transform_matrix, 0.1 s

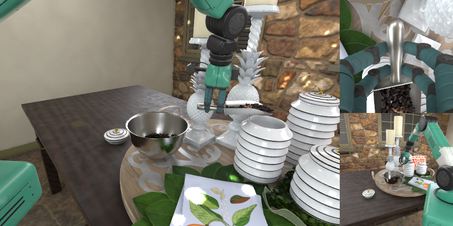R 474 -454 247, 28 -5 -96, 93 -24 28, 15, tips 18 -16 146, 18 15 146, -18 12 146, -18 -14 146. Camera -94 -330 449, 93 2 -37, 4 -100 3
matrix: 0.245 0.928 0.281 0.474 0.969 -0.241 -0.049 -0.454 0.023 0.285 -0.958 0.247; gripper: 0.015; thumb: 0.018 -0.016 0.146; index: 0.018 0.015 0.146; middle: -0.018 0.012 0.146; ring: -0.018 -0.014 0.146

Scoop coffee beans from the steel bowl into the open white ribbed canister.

matrix: 0.255 0.902 0.349 0.476 0.948 -0.305 0.095 -0.459 0.192 0.306 -0.932 0.265; gripper: 0.001; thumb: 0.018 0.007 0.134; index: 0.018 -0.021 0.125; middle: -0.018 -0.019 0.130; ring: -0.018 0.020 0.127
